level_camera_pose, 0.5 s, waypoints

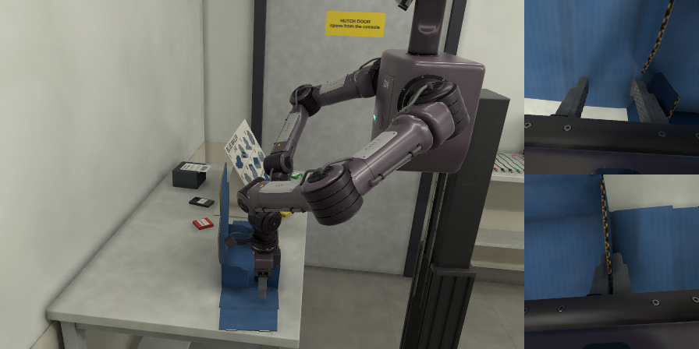R -18 721 1235, -44 90 0, 0 0 100, 2. L 24 712 973, 0 100 0, 0 0 100, 56. Base. Camera 742, 1 37 93, 100 -3 0
R495680559456590500500500600002 L506678493500600500500500600056 B500500500

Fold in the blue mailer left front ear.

R496682559456590500500500600000 L512678503500600500500500600056
